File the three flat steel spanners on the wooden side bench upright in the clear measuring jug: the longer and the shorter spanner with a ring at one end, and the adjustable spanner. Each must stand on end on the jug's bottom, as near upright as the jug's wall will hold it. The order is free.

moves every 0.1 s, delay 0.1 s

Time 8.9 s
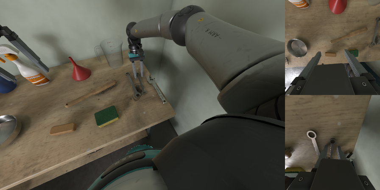C556 R494609354508595470596500526030e531530324 L413553304500600500592500539080e391509241

hold
hold
R500500500500500500470
hold
hold
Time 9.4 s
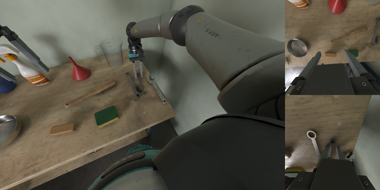C556 R494609354508595470596500526020e531530324 L413553304500600500592500539080e391509242

hold
hold
hold
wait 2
R500490500502500500500
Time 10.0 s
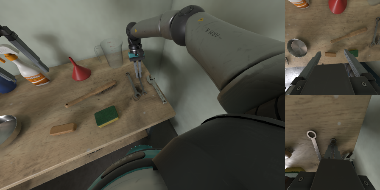C556 R494609354508595470596500526008e531530324 L413553304500600500592500539080e391509242

R500477500504501501500
R499463502507501502500
R497454504511501503500
R496448506514501503500
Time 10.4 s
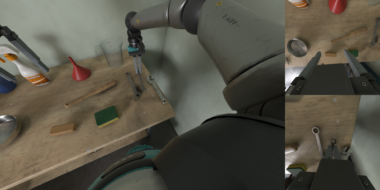C556 R493597355506597478597500525008e537522325 L413553304500600500592500539080e391509241

R495446508516502503500
R493446510517502503500e515463491
R491446513518502504500e510465490
R489448515518502504500e507470489
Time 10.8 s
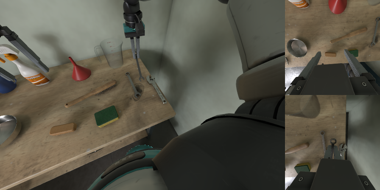C556 R491574359501600503597498523008e547506322 L413553304500600500592500539080e391509242

R487451517518502504500e502474490
R484455519519502503500
R482458521519503503500
R480463523519503503500
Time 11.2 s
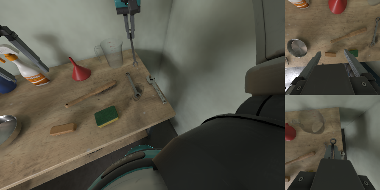C556 R485553367496595531598498519008e548494317 L413553304500600500592500539080e391509242

R478466525519502503500
R476470527519502503500
R475475528519503503500
R473480529519503503500
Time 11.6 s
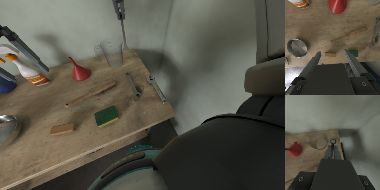C556 R476541376494584553599498515008e541488315 L413554304500600500592500539080e391509242

R472484530520502503500
R472489530520503503500
R472493528519503503500
R473497525518503502500
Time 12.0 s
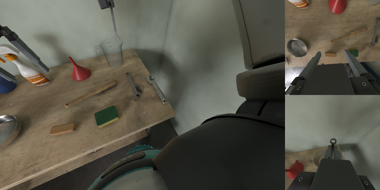C556 R463533390494562578600499509008e529489314 L413554304500600500592500539080e391509242

R476501522517503502500
R483504516514502502500
R489505509510502501500e486516502
R495503504505501501500e494510502
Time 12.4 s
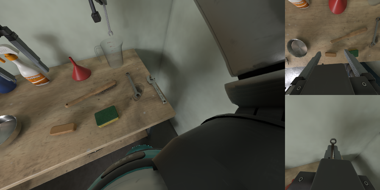C556 R454533399495543590600500505008e517495314 L413554304500600500592500539080e391509241

hold
R500500500
hold
R500502500
R500509499
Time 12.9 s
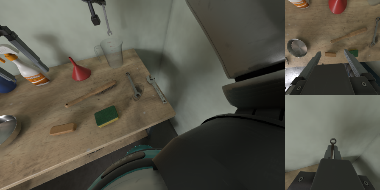C556 R453534399495540591600501505008e515498315 L413553304500600500592500539080e391509242

R500519499501500499500
R500531500
R499539500
R500545500e497525507
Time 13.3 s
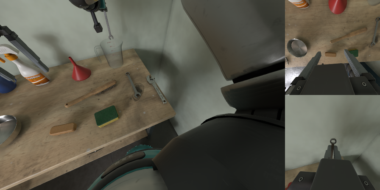C556 R453542399496540592600500505008e514501316 L413553304500600500592500539080e391509242

R500547500e499532508
R501546500
R500542500
R499533500
